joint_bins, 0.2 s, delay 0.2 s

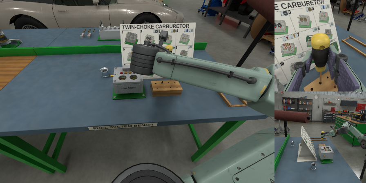R joints 64 111 -67 137 54 -93 -88, 727 -3 1059, 88 -26 -40, -29 -96 -1, 32. Torso joints 584. Base. Head 13 45. Camera 236 18 1317, 69 15 -70, 22 -98 0

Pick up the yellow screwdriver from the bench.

127 127 124 130 124 128 131 46 128 128 128 128 128 128
